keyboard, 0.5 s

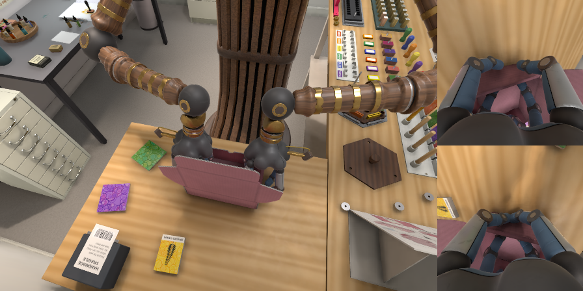R -131 695 325, -16 95 -28, 83 28 48, 10, tips 0 -10 175, 9 0 173, -5 19 169, -14 8 172. L 97 683 268, -10 91 -41, 53 -30 -79, 61, tips 0 33 179, 33 0 180, -2 -48 179, -35 0 180. Base. Camera 728, -5 85 53, 100 5 0

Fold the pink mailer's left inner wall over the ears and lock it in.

R> x10 L> a1 f7 w6 i6 l1 x37 thumb 0 -17 -8 index -24 0 -13 middle 0 24 -9 ring 23 0 -13
